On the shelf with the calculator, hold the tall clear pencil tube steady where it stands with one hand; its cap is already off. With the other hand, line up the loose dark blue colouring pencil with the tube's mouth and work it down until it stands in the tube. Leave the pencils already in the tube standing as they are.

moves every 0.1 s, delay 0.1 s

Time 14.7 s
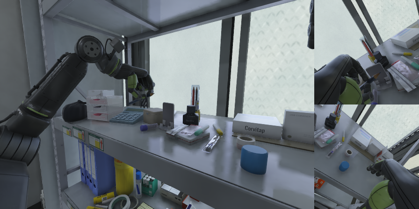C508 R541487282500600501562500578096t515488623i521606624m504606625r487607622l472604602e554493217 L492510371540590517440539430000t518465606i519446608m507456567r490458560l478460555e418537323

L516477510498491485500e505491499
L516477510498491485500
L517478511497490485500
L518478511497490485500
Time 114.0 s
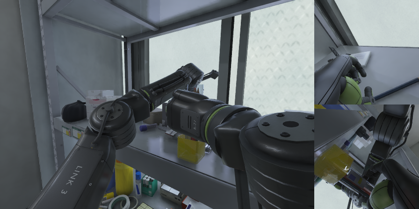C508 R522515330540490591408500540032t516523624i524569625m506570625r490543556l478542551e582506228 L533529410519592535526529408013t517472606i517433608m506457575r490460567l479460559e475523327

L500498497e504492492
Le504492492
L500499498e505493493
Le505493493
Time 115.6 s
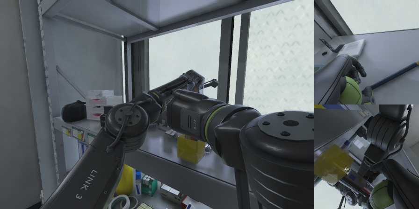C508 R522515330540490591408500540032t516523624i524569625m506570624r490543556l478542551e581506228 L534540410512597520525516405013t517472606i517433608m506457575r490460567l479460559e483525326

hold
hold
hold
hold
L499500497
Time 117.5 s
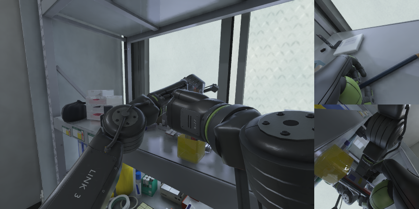C508 R522515330540490591408500540032t515523624i524569625m506570625r490543556l478542551e581506228 L533544409510598518526515405012t517472606i517433608m506457575r490460567l479460559e481526327

L500499498500500500500i500505500
Li500505500
Li500505500
Lt500499500i500505500
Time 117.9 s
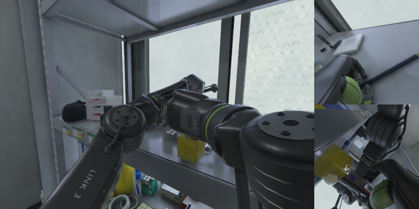C508 R522515330540490591408500540032t515523624i524569625m506570625r490543556l478542551e581506228 L533544409510598517526514405005t517468606i518439608m506457575r490460567l479460559e481526327

Lt501497500i501505500
Li501505500
L500498498t500497500i501505499
Lt499497500i500504499
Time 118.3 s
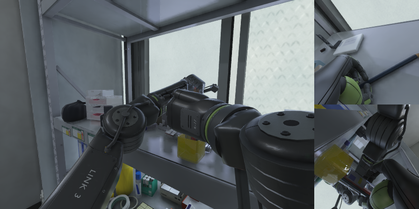C508 R522515330540490591408500540032t515523624i524569625m506570625r490543556l478542551e581506228 L533544409510598518526514405000t518465606i519445608m506457575r490460567l479460559e481526327

Lt500500499i500502499m500500499r500500499
L500500497t501498498i501504498m500500497r500500497l500500498
Li501504497
L500500498t500496499m500500497r500500497l500500497
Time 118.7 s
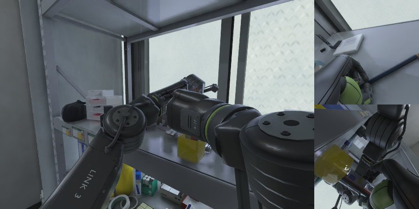C508 R522515330540490591408500540032t515523624i524569625m506570625r490543556l478542551e581506228 L533544409510598518526514405000t518465606i519446608m506457573r490460565l479460559e481526327

L500500498i500504498m500500497r500500497
L500500498m500500497r500500497l501499498
Lt500497499m500500497r500500497l501499498
L500501498
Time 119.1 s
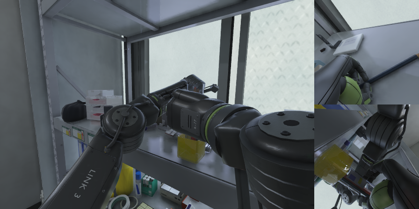C508 R522515330540490591408500540032t515523624i524569625m506570625r490543556l478542551e581506228 L533544409510598518526515405000t518464606i519446608m506456569r490460562l479460555e481526327

Lm500500497r500499498l500500498
hold
hold
L500496498m500499499r500499499
L500492498
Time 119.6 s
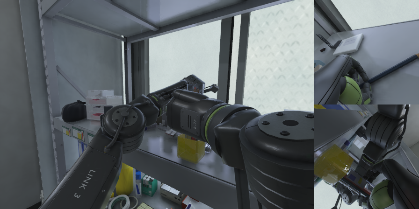C508 R522515330540490591408500540032t515523624i524569625m506570625r490543556l478542551e581506228 L533544409510598518526514405000t518464606i519446608m506456566r490459559l479459553e481526327

L500490498
L500489497
Rt502511498i500495499 L500489497
L500490498
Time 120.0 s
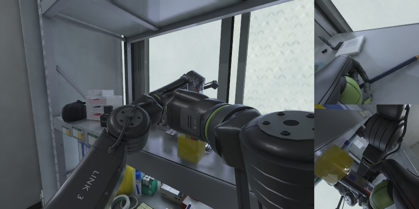C508 R522515330540490591408500540032t515523624i524569625m506570625r490543556l478542551e581506228 L533540409510598517526514405000t518465606i519447609m506455565r490458558l479460553e484526326

L500493498
L500497498
hold
hold
hold
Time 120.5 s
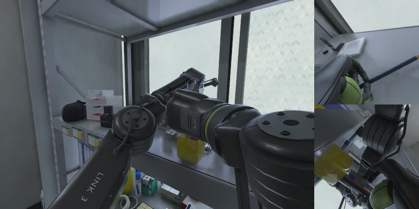C508 R522515330540490591408500540032t516523624i524569625m506570625r490543556l478542551e581506228 L533539409510598517526514404000t518465606i519447609m506455565r490458558l479460553e487526325

hold
hold
L499498496
hold
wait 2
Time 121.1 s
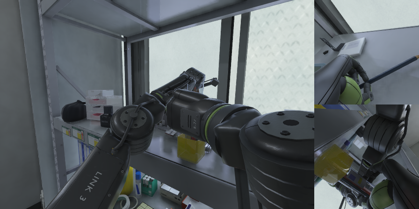C508 R522515330540490591408500540032t516523624i524569625m506570625r490543556l478542551e581506228 L533538409510598518526515404000t518465606i519447609m506455565r490458558l479460553e486526325

L499491497503500498500
L498482496506500497500
L496475494508500496500
L496472494510500495500
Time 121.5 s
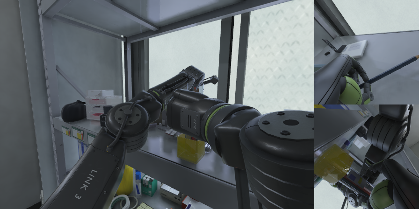C508 R522515330540490591408500540032t516523624i524569625m506570625r490543556l478542551e581506227 L532535408512597522526518405000t518465606i519447609m506455565r490458558l479460553e482524324

L496471494510500495500
L497471494510500495500e485488494
L496471494510500495500e485488493
L494471494510501495500e483490494
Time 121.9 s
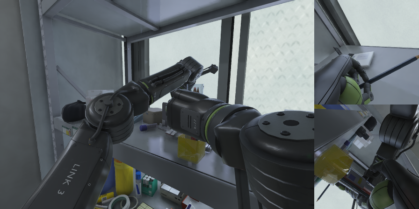C508 R522515330540490591408500540032t516523624i524569625m506570625r490543556l478542551e582506228 L531523407519591536528530409000t518465606i519447609m506455565r490458558l479460553e474518323

L487473490508505497500e474491495
L479476487504508499500e466493497
L472485485500510501500e462497500
L470493484496512504500e463500500
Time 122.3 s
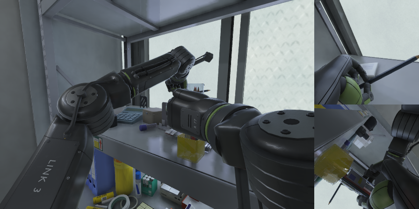C508 R522514330540490591408500540032t516523624i524569625m506570625r490543556l478542551e581506228 L525511404526586544524539411000t518465606i519447609m506455565r490458558l479460553e462514320

L470497483494513505500e467503500
L471498483494512505500e471505499
L471499483493512506500e475506499
L471498483493513506500
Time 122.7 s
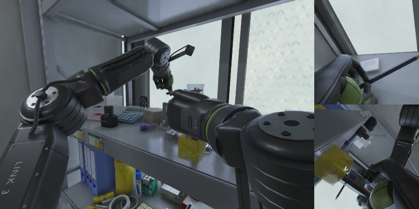C508 R522514330540490591408500540032t516523624i524569625m506570625r490543556l478542551e582506228 L512510398527590533505533406000t518465606i519447609m506455565r490458558l479460553e447514320

L470498484494512506500
L470499485494512506500
L471499484493513505500
L471499483493513505500
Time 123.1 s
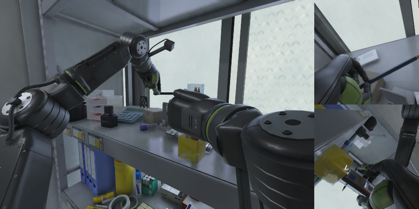C508 R522514330540490591408500540032t516523624i524569625m506570625r490543556l478542551e582506228 L499510391524595519484523404000t518465606i519447609m506455565r490458558l479460553e437517320

L470501483494512506500
L470506483494512505500
L471514481495513504500
L471521481497512503500
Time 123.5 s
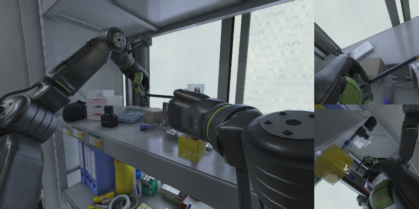C508 R522514330540490591408500540032t516523624i524569625m506570625r490543556l478542551e582506228 L486512384519598505464512407000t518465606i519447609m506455565r490458558l479460553e430521320

L473526481498511502500
L477530482498510501500e472536505
L480531483498509500500
L483530486499508500500
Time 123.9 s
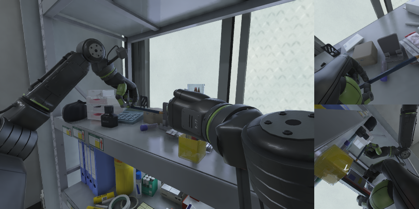C508 R522514330540490591408500540032t516523624i524569625m506570625r490543556l478542551e583506228 L474524376516599499448507415000t518465606i519447609m506455565r490458558l479460553e417534321

L489525489499506500500
L494521492499503500500
L497518495
L499515498500501501500
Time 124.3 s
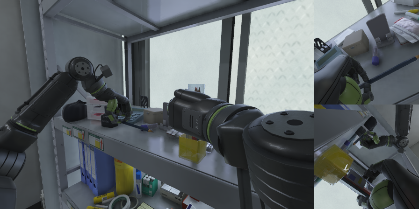C508 R522514330540490591408500540032t516523624i524569625m506570625r490543556l478542551e583506227 L468537371516599496441506420000t518465606i519447609m506455565r490458558l479460553e409546320

L500508499
L501502498500500500500
hold
L500498498
